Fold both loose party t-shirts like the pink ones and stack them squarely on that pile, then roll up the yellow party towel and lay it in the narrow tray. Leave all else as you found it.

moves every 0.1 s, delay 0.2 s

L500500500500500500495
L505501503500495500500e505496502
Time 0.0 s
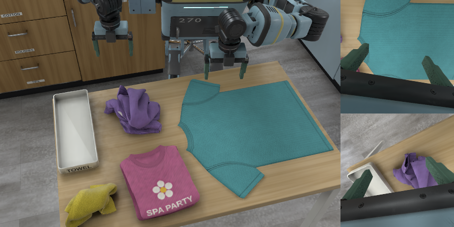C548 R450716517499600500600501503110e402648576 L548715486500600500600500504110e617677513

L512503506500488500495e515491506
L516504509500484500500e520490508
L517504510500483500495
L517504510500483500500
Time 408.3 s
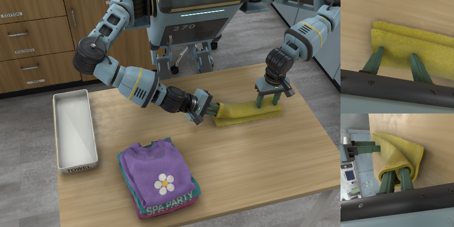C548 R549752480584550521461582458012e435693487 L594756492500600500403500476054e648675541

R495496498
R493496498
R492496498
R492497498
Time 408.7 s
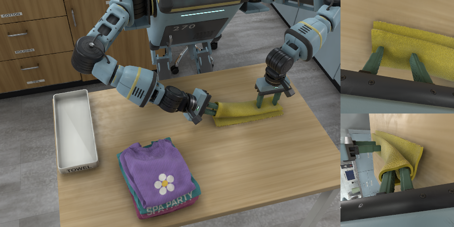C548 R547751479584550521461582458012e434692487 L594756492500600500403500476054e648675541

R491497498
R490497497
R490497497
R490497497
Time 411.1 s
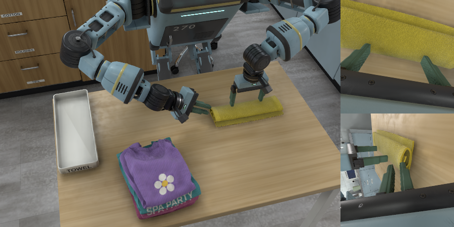C548 R536746476584550521461582458012e424690492 L573752492500600500403500476104e635671530

L500510501e498502498
L500506499
L501501496
L502500494
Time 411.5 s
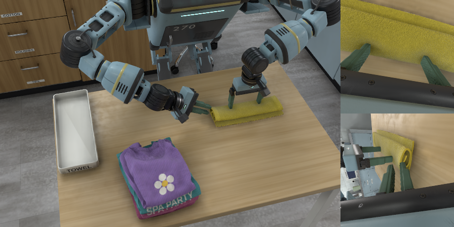C548 R536746476584550521461582458012e424690492 L573756492500600500403500476104e634673529

L502500492
L502500491
L502500490
L502500490
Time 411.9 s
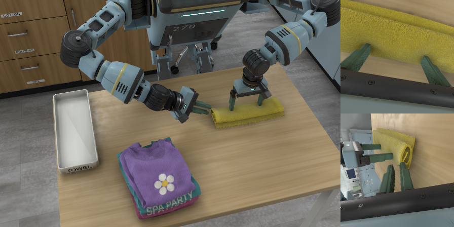C548 R536746476584550521461582458012e424690492 L574756489500600500403500476104e634673529

L502500491
L503500491
L503500491
L502500490
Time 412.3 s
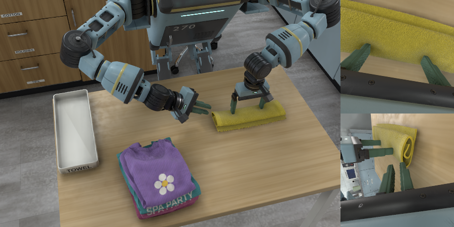C548 R536746476584550521461582458012e424690492 L575756485500600500403500476104e633674528

L502500490
L503500490
L503500489
L502500489
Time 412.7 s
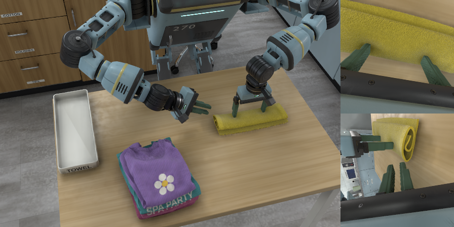C548 R536746476584550521461582458012e424690492 L576756481500600501403500476104e632675527

L502500490
L502500491
L502500492
L502500492
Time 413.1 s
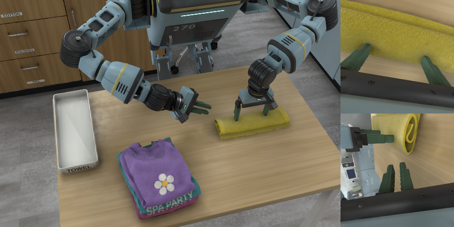C548 R536746476584550521461582458012e424690492 L577756477500600501403500476104e631676526

L502500493
L501500495
hold
hold
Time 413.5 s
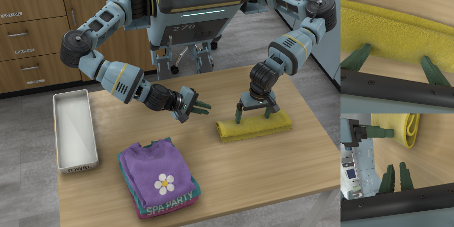C548 R536746476584550521461582458012e424690492 L578756473500600501403500476104e630677525

hold
L500492500
L500485500500501500490
L500487499500508500500
L501494498500515500485e499497500
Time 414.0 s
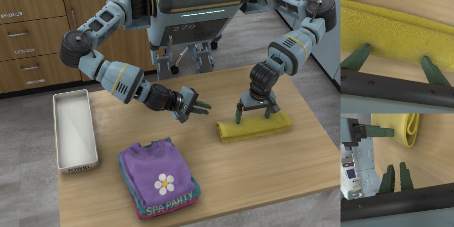C548 R536746476584550521461582458012e424690492 L578755473500600500403500476104e630677525

L501497496500519500500e499498500
L501497495500519500490
L501497494500519500500
L502497493500519500489
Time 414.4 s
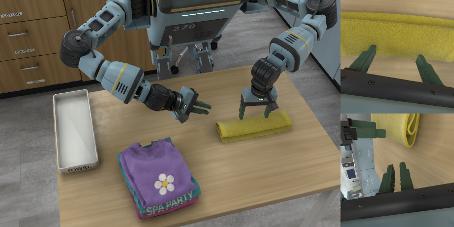C548 R536746476584550521461582458012e424690492 L578751472500600500400500495082e630675525

L502498492500519500500
L502499491500519500490
L502499490499519500500
L503498490499519500489
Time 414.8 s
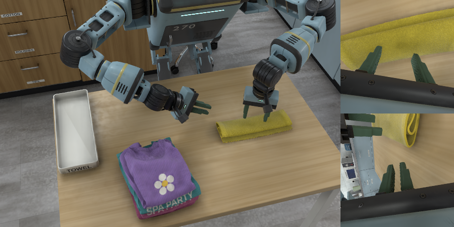C548 R536746476584550521461582458012e424690492 L579749469500600501404500527055e628677524

L503499491500519500500
L502500491500519500490
L502500491500519500500
L502499491500519500492
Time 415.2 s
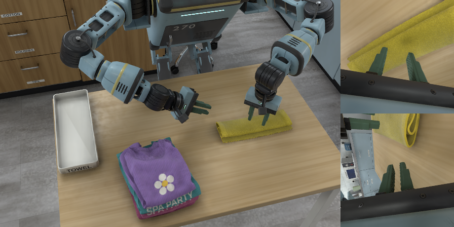C548 R536746477584550521461582458012e424690492 L580749465500600500415500553033e627679523

L502500492501519501500
L501502493501518501493
L502503492501518501500
L502504492502518501494
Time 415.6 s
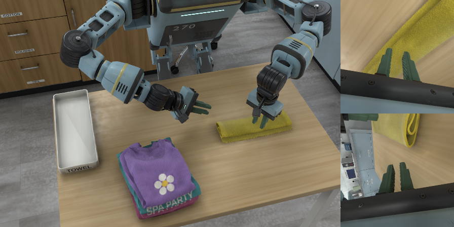C548 R536746477584550521461582458012e424690492 L581749462500600501432499573022e626680522

L502506493502518501500e491505494
L501507493502518501492e492506496
L501506495502519502500e494506497
L501507497502517502500
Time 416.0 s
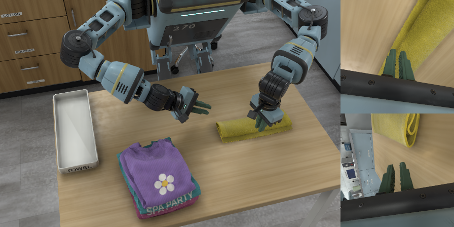C548 R536746476584550521461582458012e424690492 L581751458499600504454496589008e623683520

L501511499501510500500
L500511500500504500500
L500507500
hold
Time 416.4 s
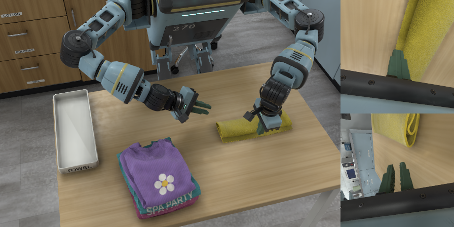C548 R536746476584550521461582458012e424690492 L582754457498600507475493597000e620686519

hold
hold
L499495503506500501510
L498490507511500503518
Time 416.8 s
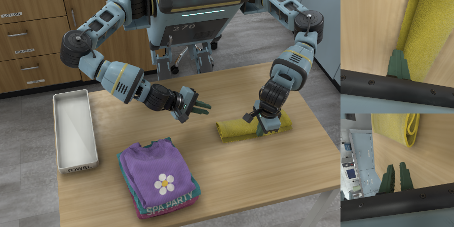C548 R536746476584550521461582458012e424690492 L582756457498600507476493597000e621687519

L497492508513500503500
L498498508514500503511
L498501507514500503500
L499502506513500503500
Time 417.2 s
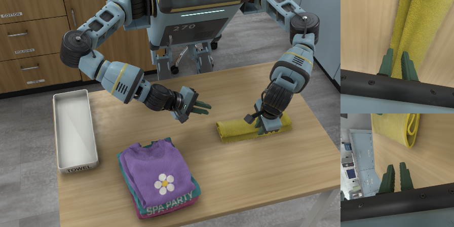C548 R536746477584550521461582458012e424690492 L581753460494597525477474594027e614689516

L499503504508500502500
L500505501
L501506500
L500506500
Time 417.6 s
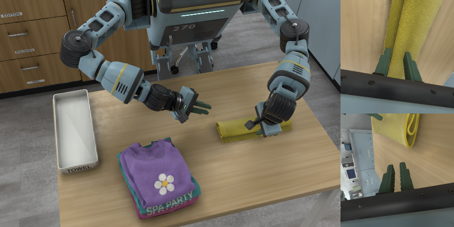C548 R536746476584550521461582458012e424690492 L580754462490592537478462590027e609693514

L500506500
L500505500
L500504500
hold
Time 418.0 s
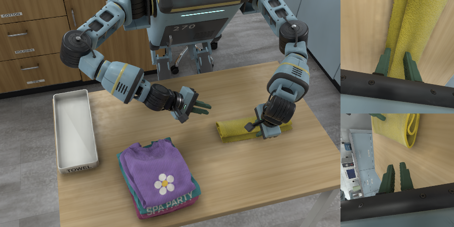C548 R536746476584550521461582458012e424690492 L581757462491592537478462590027e608694514

hold
L500503501496500499505
L499503503492500498510
L499503504492500498500
L500504503494500499506
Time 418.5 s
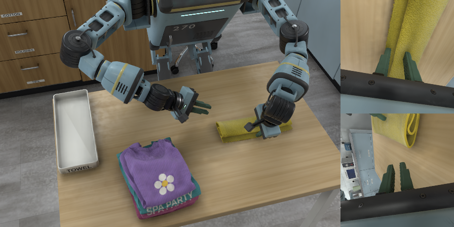C548 R536746477584550521461582458012e424690492 L581757462491593535478464591028e610693515

L499503503496500499500
L499503503497500499505
L499503504497500499500
L499503504497500500505
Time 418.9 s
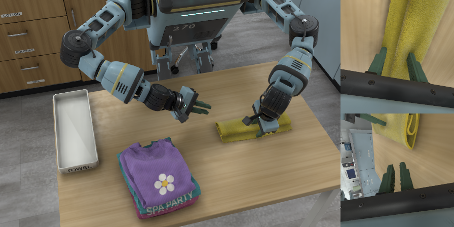C548 R536746477584550521461582458012e424690492 L580757463494597525477474594042e617691517

L500502504498500500500
L500503503498500500505
L499502504498500499500
L499502504
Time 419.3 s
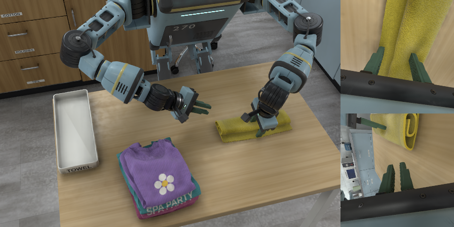C548 R536746477584550521461582458012e424690492 L580757464495598521477479595052e621689519

hold
L500502501500499500500
hold
hold
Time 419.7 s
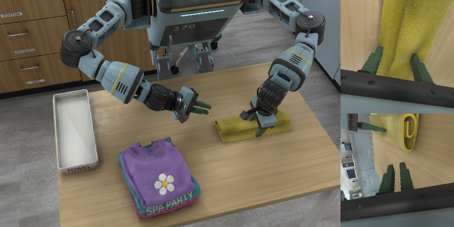C548 R536746477584550521461582458012e424690492 L579757465496598518477481595057e622688519

L501495501
L501489501
L500487500
L499489500500500500486
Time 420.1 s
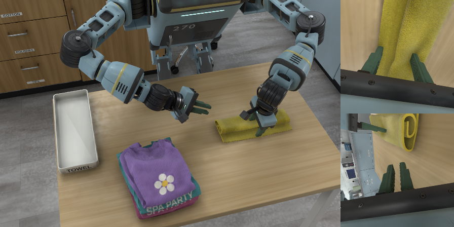C548 R536746476584550521461582458012e424690492 L580756466496598518476481595057e623687520

L500494498499500500500
L501498495498500500477
L502500493497500499500
L502501491497500499485
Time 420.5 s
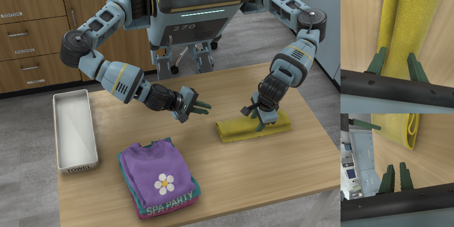C548 R536746476584550521461582458012e424690492 L580752465496598517476482595036e623686520

L503501490497500499500
L502501490496500499485
L502502492496500499500
L502502494497500499500
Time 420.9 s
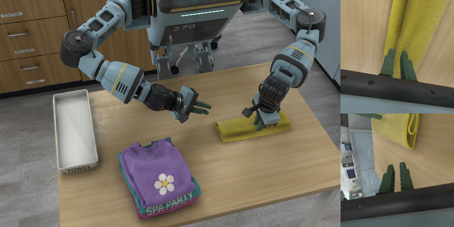C548 R536746476584550521461582458012e424690492 L581752462497599513476486596014e622686519

L501505497498500500500
L500509500e500499500
L500511501e500502500
L499510500
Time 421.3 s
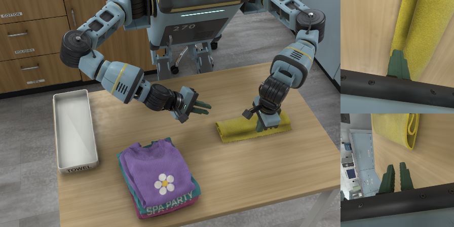C548 R536746476584550521461582458012e424690492 L581753459498600509476491597000e622686519

L500509500
L500507500
L500504501
L500502501500500500513
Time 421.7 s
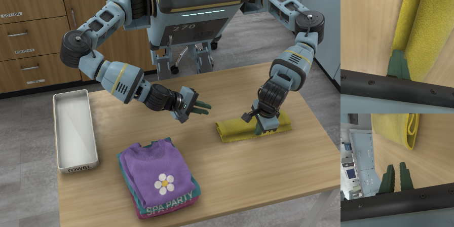C548 R536746476584550521461582458012e424690492 L581758459498600509476491597000e621688519

L499502503
L499502506499500500519
L499502506
L499502506500500499509
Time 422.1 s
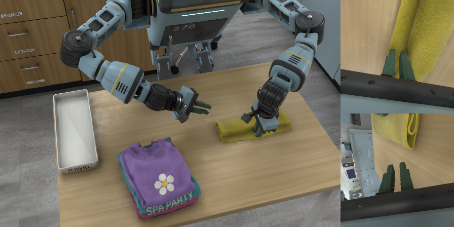C548 R536746477584550521461582458012e424690492 L581759460498600509476491597013e622688519

L499502506500500499500
L499502506500500500509
L499502506500500500500
L499502505500500500509
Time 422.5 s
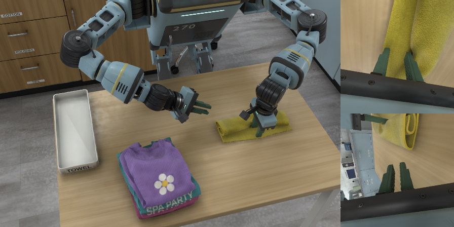C548 R536746477584550521461582458012e424690492 L580758463499600507476493597037e624687521

L499502506500500500500
L499502506500500500509
L499502506
L499502505500500500500
